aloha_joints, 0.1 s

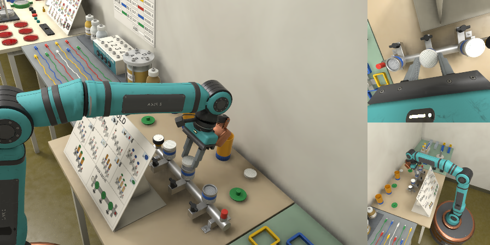R joints 59 8 92 -4 98 -13, 363 -526 144, -22 22 -95, 71 70 0, 45. Base. Camera -437 -615 901, 79 12 -61, 19 -98 5
[1.022, 0.131, 1.603, -0.075, 1.715, -0.229, 0.41, 0.000, 0.000, 0.000]

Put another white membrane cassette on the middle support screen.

[1.021, 0.133, 1.623, -0.075, 1.692, -0.226, 0.38, 0.000, 0.000, 0.000]
